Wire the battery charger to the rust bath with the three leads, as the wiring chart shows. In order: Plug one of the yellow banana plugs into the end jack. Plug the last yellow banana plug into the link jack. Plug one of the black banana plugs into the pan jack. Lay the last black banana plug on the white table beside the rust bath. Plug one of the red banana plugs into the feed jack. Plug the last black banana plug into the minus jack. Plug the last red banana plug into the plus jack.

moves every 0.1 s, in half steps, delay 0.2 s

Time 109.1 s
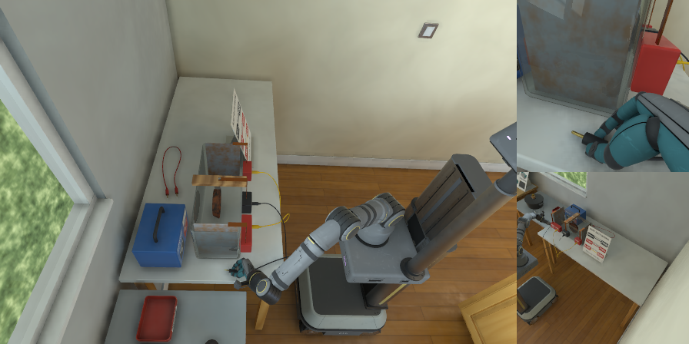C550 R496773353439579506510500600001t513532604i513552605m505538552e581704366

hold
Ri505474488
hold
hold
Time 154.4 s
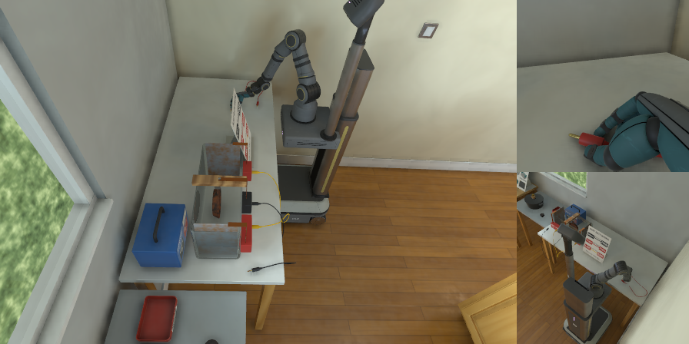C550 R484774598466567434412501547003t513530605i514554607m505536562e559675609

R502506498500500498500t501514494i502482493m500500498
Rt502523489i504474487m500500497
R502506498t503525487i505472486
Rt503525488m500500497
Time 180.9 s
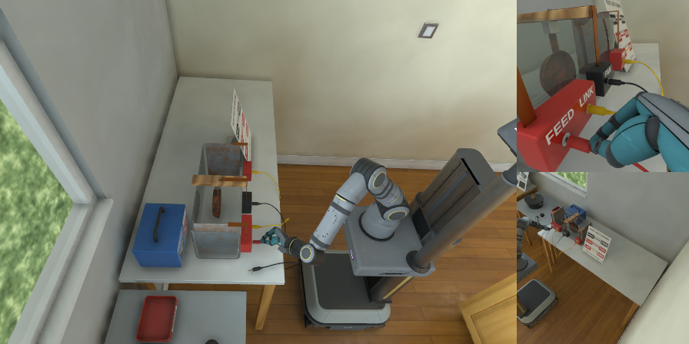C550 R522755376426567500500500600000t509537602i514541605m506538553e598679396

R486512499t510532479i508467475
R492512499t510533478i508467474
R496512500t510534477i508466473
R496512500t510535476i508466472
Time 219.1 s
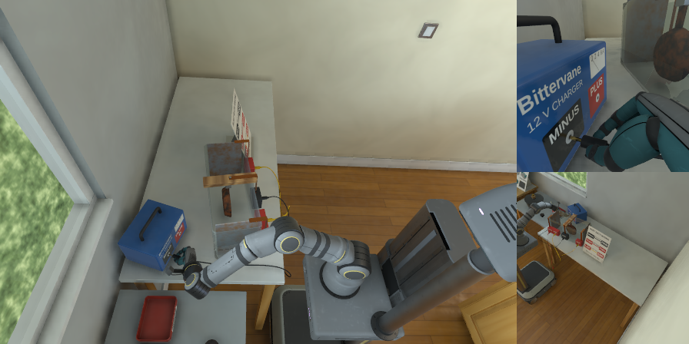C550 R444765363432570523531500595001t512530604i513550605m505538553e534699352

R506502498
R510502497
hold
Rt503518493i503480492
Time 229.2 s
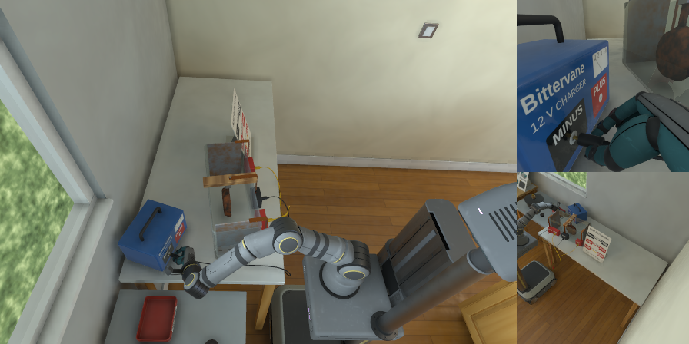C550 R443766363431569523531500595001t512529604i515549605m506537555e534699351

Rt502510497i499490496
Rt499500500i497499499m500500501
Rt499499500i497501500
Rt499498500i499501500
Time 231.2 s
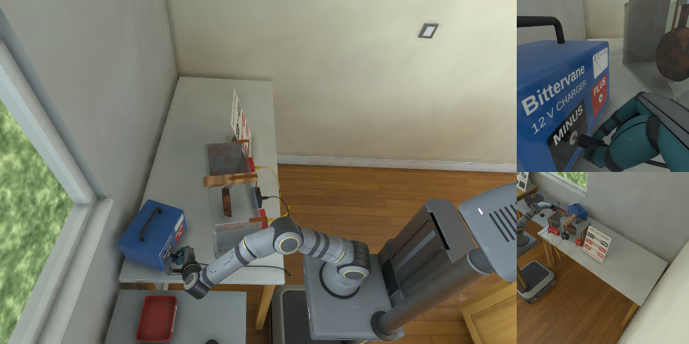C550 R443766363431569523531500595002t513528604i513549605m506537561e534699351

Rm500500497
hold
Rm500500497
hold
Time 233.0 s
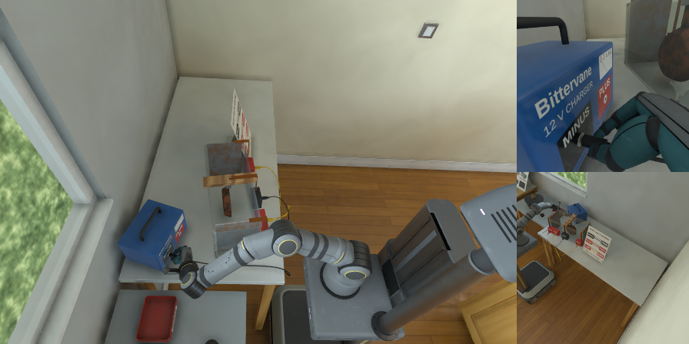C550 R440765364431569523532500595000t510531603i513551606m506538553e532702351

R484502505
R484502505
R486502505
R494502504
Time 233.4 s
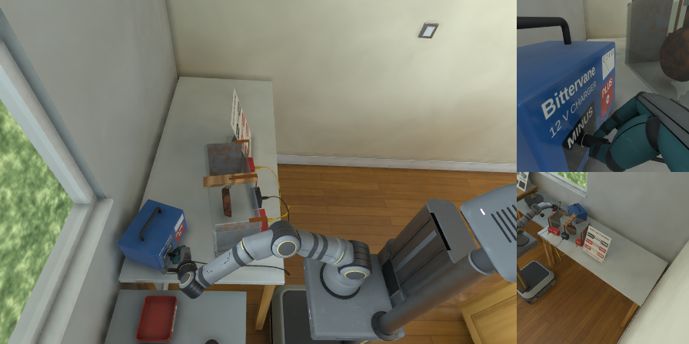C550 R440765364431569523532500595000t509532603i513551606m506538553e532703351

R502502504
R506502504
R508502504
hold
R506502502
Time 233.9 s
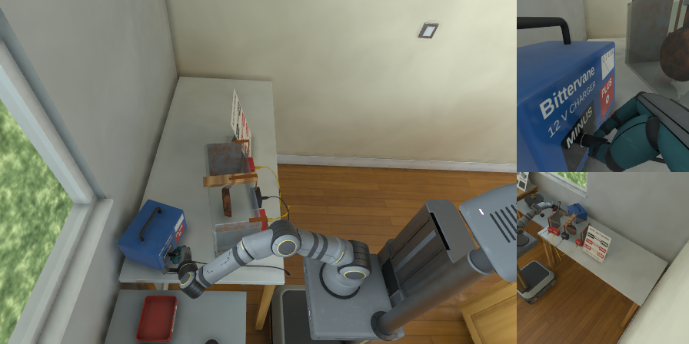C550 R440765364430568523531500595000t511532603i513551606m506538553e533701351

hold
R504500502
Rt506538475m500500499
hold
R502498502
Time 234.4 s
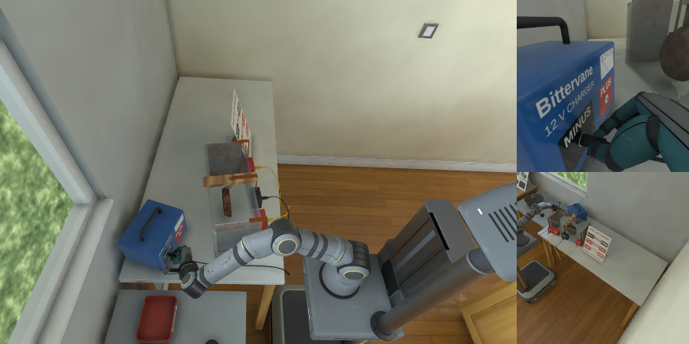C550 R440765364430568523531500595000t511532603i513551606m506538552e533701351

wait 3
Rt504525488i505472486
Rt501505499i501495499
R502500500t500499500i500501500
Ri500502500
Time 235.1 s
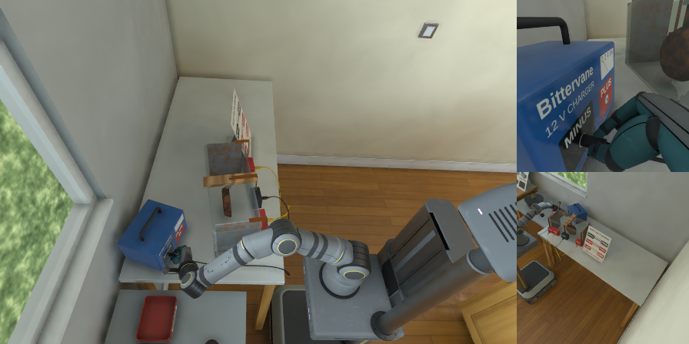C550 R440765364430568523531500595001t511530604i514551606m506538552e533701351

Rt500499499
Rt500499499i500502499
Rt500495500i499504499m500499503
Rt501494501m500499506
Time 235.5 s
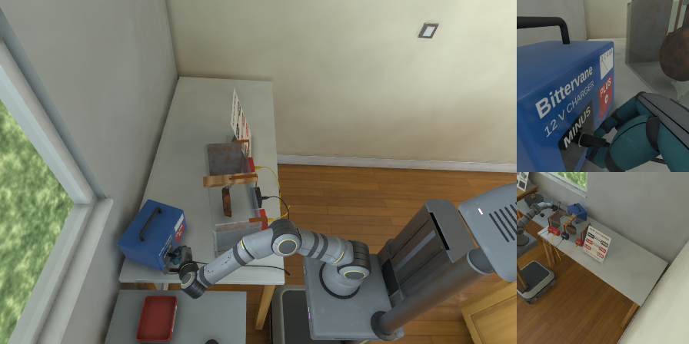C550 R441766364431568523531500595005t511528603i514554605m506538552e533701351

R506494500t501493501i499505500m500498506
R518480497t502494501m500500505
R535464490500498500500i500502500m500500502
R552452475500494500500m500500502
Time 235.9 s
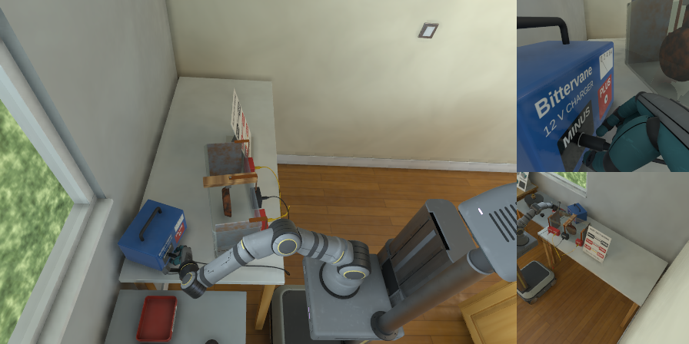C550 R441765363430568523531500595014t512521604i512559605m506536559e533700351

R566450460500486500500t500499500
R579458443500478500500m499500503
R582468437500474500500
R571478442500478500500
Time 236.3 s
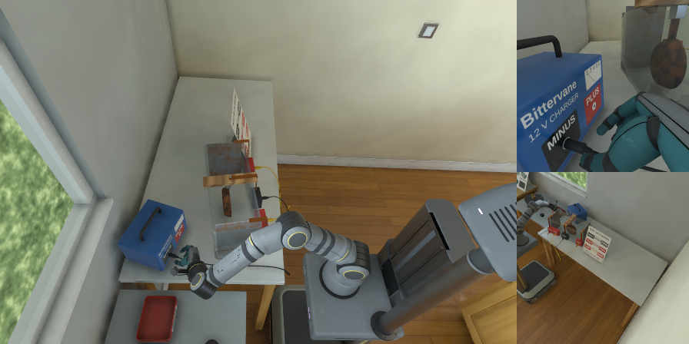C550 R453757356428568517523500597016t513519605i513560605m505536562e541688352

R550486459500484500500
R527494476
hold
hold
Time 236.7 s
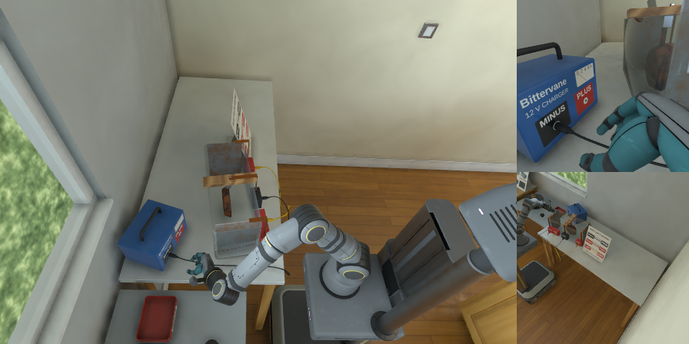C550 R461754349427567510514500599016t513519605i513560605m505536562e548680351

hold
R500498502
hold
B496500500
B486499500
B472498500
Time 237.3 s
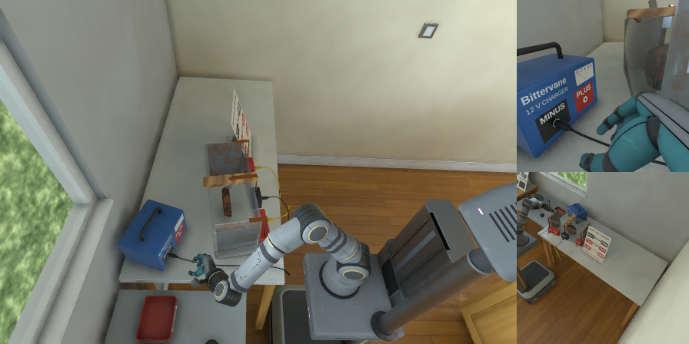C550 R461754349427568510514500599016t513519605i513560605m505536562e549680351

B459498500
B449498500
B440497500
B434496500
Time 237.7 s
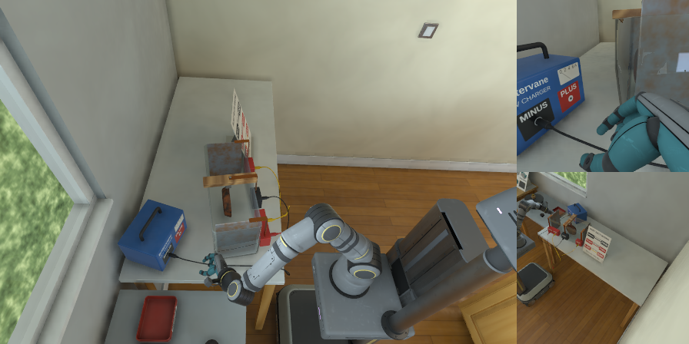C550 R479754350427568510514500599016t513519605i513560605m505536562e564680351

B430496500
B430496501
B432496501
B436497500
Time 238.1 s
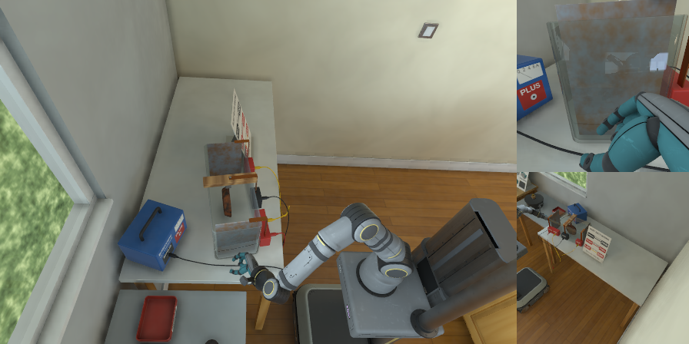C550 R503754351427568510514500599016t513519605i513560605m505536562e591680353

B443497500
B452498500
B464498500
B476499500
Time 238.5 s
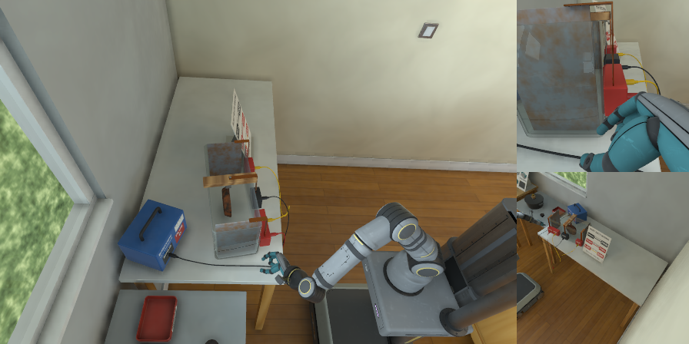C550 R529754353427568510514500599016t513519605i513560605m505536562e614680354

hold
hold
hold
hold
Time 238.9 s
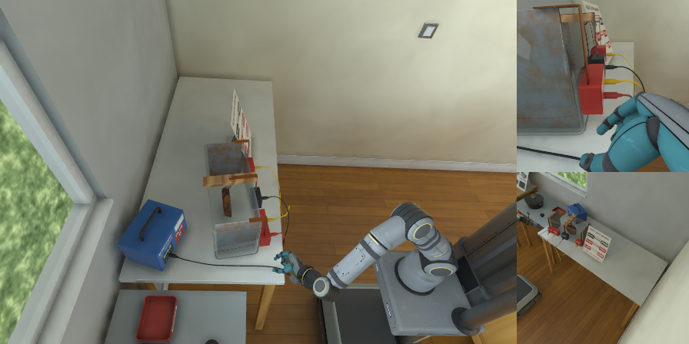C550 R533754353427568510514500599016t513519605i513560605m505536562e620680355

hold
hold
hold
R506494498506496496500
R514488495512490493500
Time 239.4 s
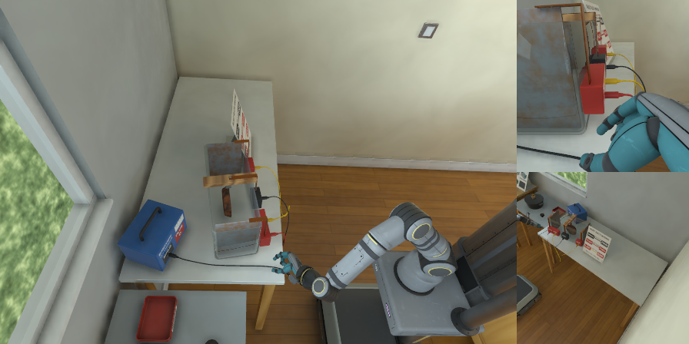C550 R532754353427568510514500599016t513519605i513560605m505536562e620680355

R527478492521484489500
R535474488527478486500
R541470484533474482500
R543470481535472480500
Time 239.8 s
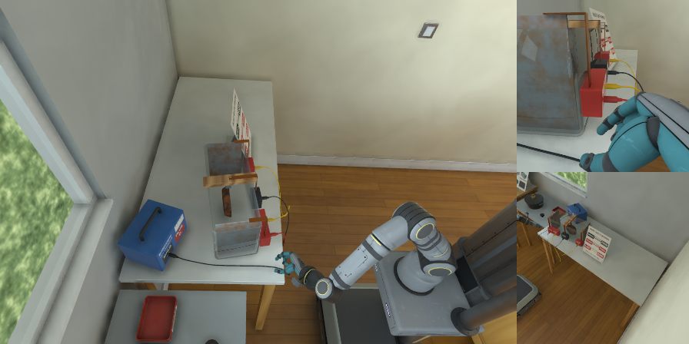C550 R537751351430571512504488599016t513519605i513560605m505536562e623677354

R545474481537472478500
R547478479537472478500
R549484479537474478500
R549490479537474476500
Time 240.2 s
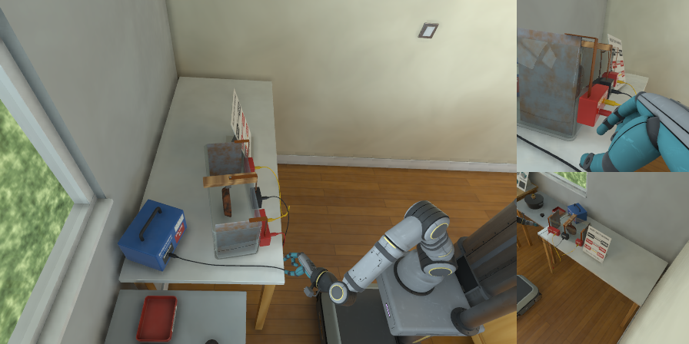C550 R544747348437576516485468594016t513519605i513560605m505536562e629673352

R549498477537474476500
R552504475537474476500
R554516473537476476500
R554526473538478474500
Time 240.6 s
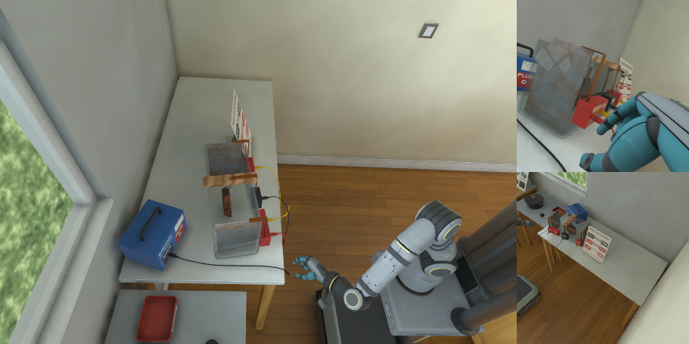C550 R552746345443579523469453583016t513519605i513560605m505536562e634670349

R552538473538478474500
R550546475538478474500
R545554481538478472500
R539562484538478472500
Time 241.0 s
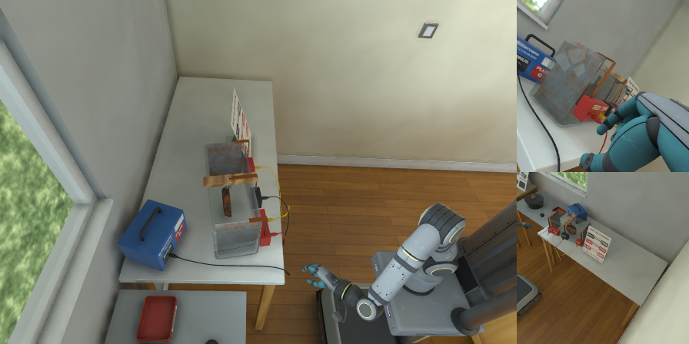C550 R562753340451580535450442564016t513519605i513560605m505536562e633670347

R533572488538480472500
R527582492538480472500
R518590497536480470500
R512596503536480470500
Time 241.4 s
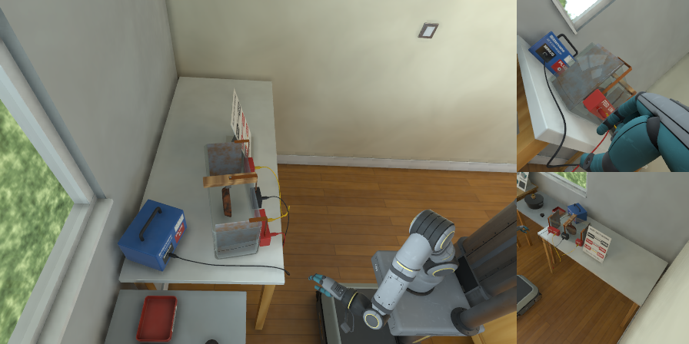C550 R567763339458578546436439547016t513519605i513560605m505536562e626675344

R510598505536480470500e433572478
R510596507538480472500e437576476
R510592507538480472500
R510588507538478472500
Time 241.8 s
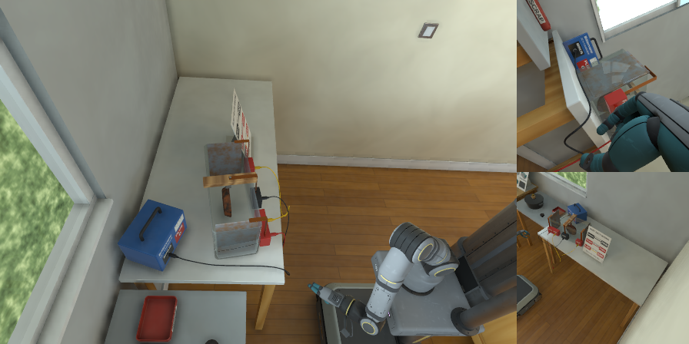C550 R570779339465574558422443526016t513519605i513560605m505536562e615687340

R510586507536478474500
R508584508536476474500
R505582512536476474500
R503582518536474474500
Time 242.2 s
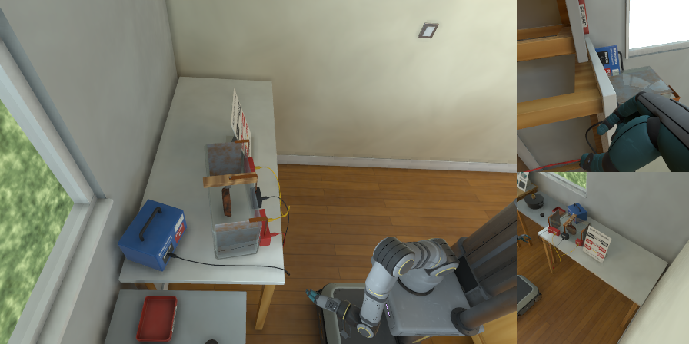C550 R571793341467565569412452504016t513519605i513560605m505536562e608699334

R500582526536472474500
R496582532534472474500
R494582542534470474500
R489584547532470474500e484570501
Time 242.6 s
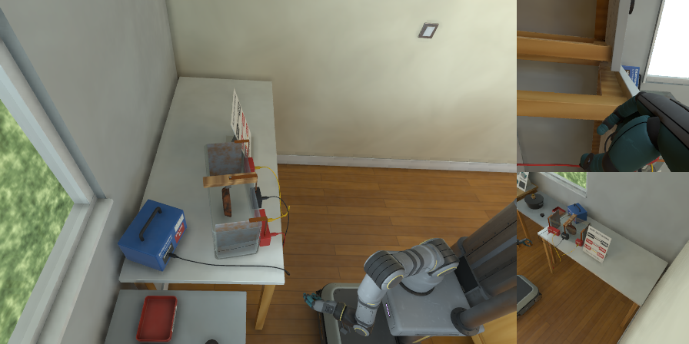C550 R571806344465555576408467482016t513519605i513560605m505536562e605710330

R484588561528466474500e486570505
R482592571524466473500e485570517
R481592583520464475500
R481588585515464477500
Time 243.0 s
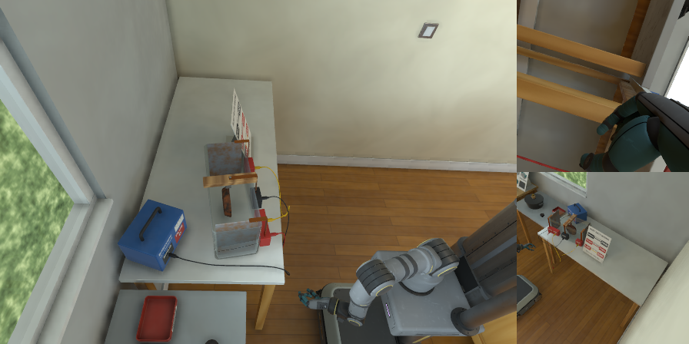C550 R568822355458546578410487458016t513519605i513560605m505536562e602722330

R485574577509470481500
R488554559505476486500
R494532536500486492500
R497514518
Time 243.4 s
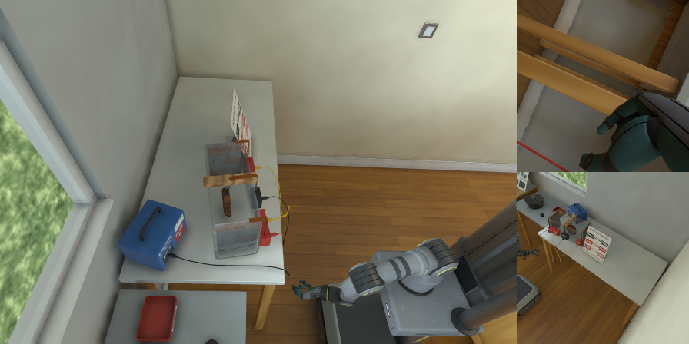C550 R565834367450546573417499444016t513519605i513560605m505536562e601733334

hold
hold
hold
hold
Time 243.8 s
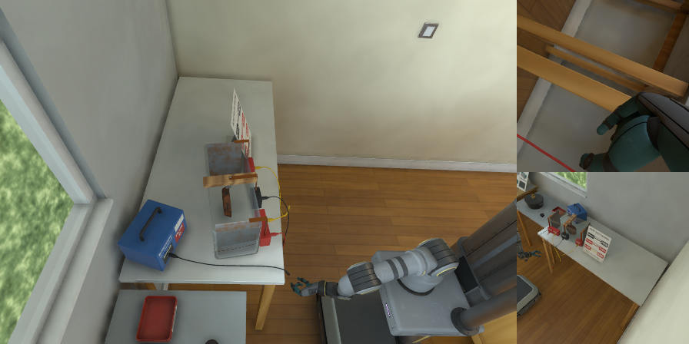C550 R565835368449547572419500442016t513519605i513560605m505536562e601734335

R500504500
R500514500e500514500
R500528500e500528500
R500542502e500540500
R498552502e500552500
R498560502e500560500
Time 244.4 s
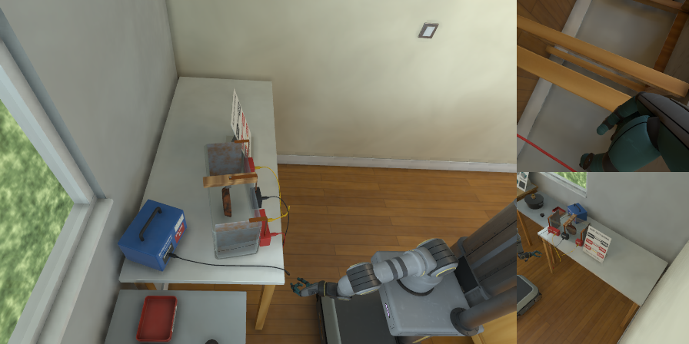C550 R565839368449547572418500442016t513519605i513560605m505536562e601738335

R500566500e500564500
R500562500e500562500
R502560500e500560500
R500558500e500558500
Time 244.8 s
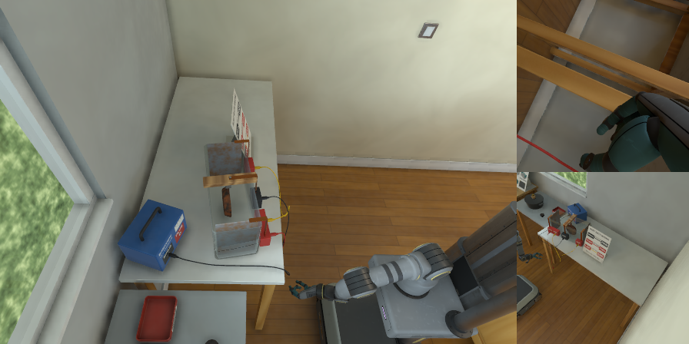C550 R565849368449547572418500442016t513519605i513560605m505536562e601748335

R500558500e500558500
R500558500e500558500
R500558502e500558500
R500554502e500554500
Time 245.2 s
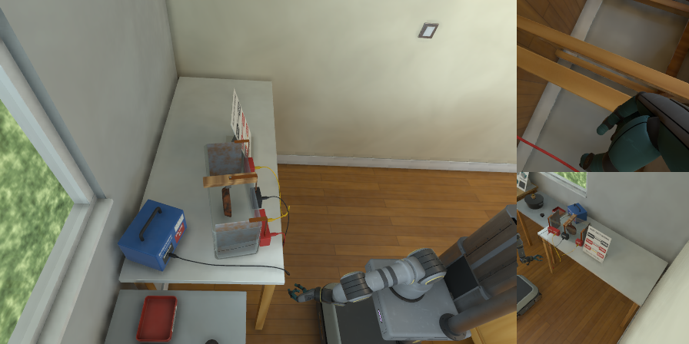C550 R565859368449547572418500442016t513519605i513560605m505536562e601758335

R500552502e500550500
R500548500e500548500
R500546500e500546500
R500546500e500546500
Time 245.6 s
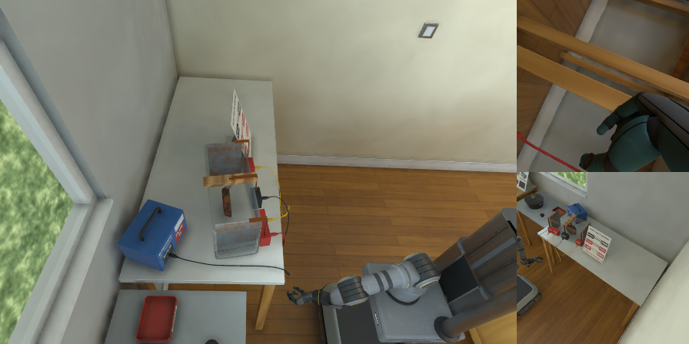C550 R565868368449547572418500442016t513519605i513560605m505536562e601767335

R500544500e500544500
R500544500e500544500
R500544500e500544500
R500544500e500544500
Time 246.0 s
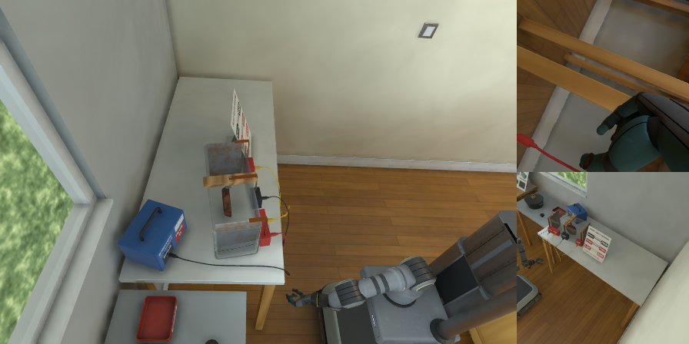C550 R565875368449547572418500442016t513519605i513560605m505536562e601774335

R500542502e500542500
R500542502e500540500
R500538502e500538500
R500538500e500538500
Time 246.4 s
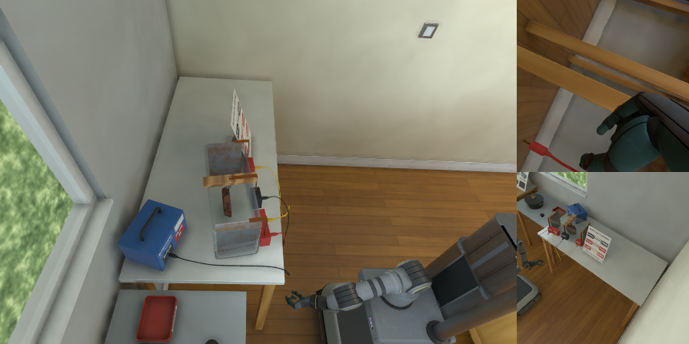C550 R565882368449547572418500442016t513519605i513560605m505536562e601782335

R498534500e498534500
R498526500e498526498
hold
hold
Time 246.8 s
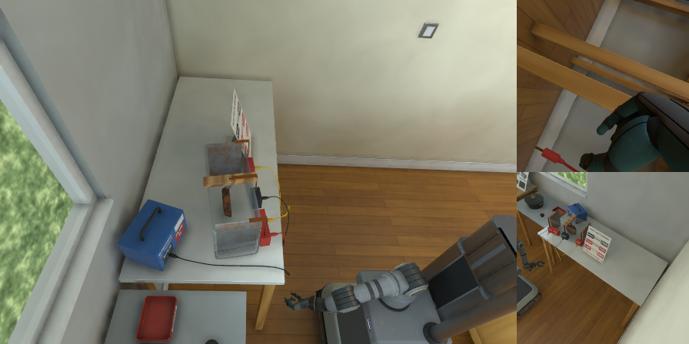C550 R565888368449547572418500442016t513519605i513560605m505536562e601787335

R500500500
hold
hold
hold
R491510512
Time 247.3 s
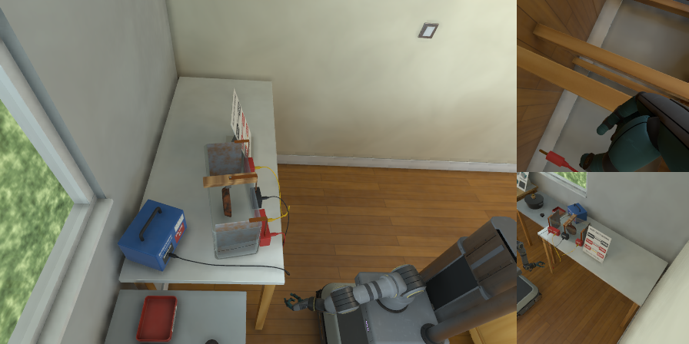C550 R565889368449547572418500442016t513519605i513560605m505536562e601788335

R478522525500500498500
R461536544
R449546555502500496500
R444548563
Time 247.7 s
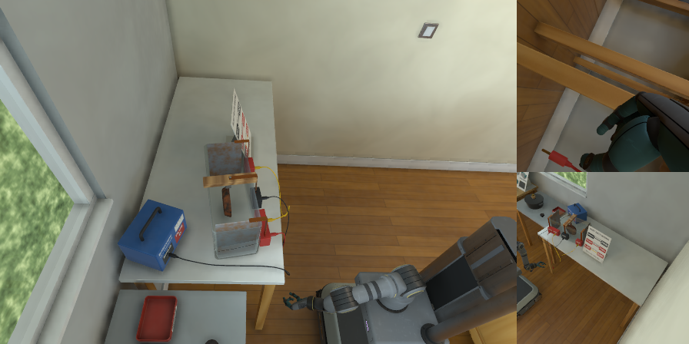C550 R562892371449547572418500442016t513519605i513560605m505536562e600791337

R448544563
R457532556
R467520544
R480510527
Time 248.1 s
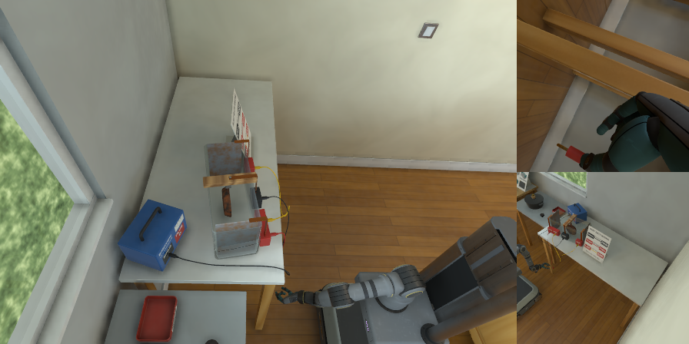C550 R553899381450547573418502442016t513519605i513560605m505536562e601798343

hold
R498502504
hold
hold
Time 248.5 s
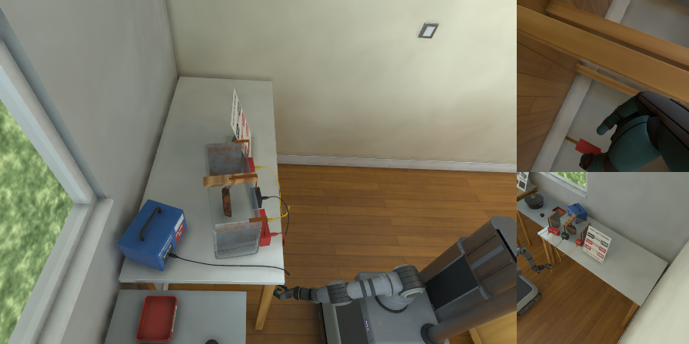C550 R551900384450547573418502442016t513519605i513560605m505536562e601800345

hold
R496498508t500502500i500499500
R491498513502500500500t501509498i501492498m500501499
R487498519t500503500i500498500m500501500
R487500519502500502500t501509498i501492498m500500499
R491500513t499496501i499502501m500500501
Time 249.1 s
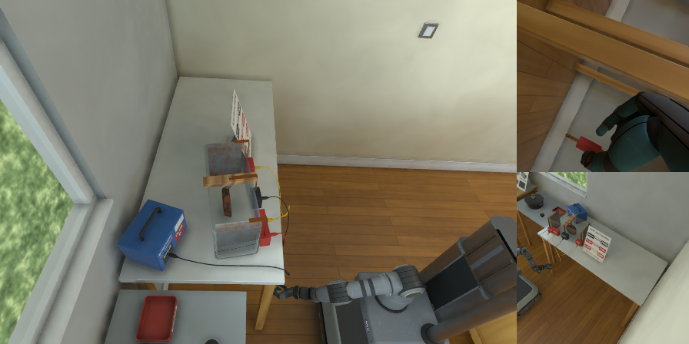C550 R550900386450546573418502442009t513524604i513556604m505537562e601800346

hold
hold
Rt500502500i500498500
Rt500506500i500495500
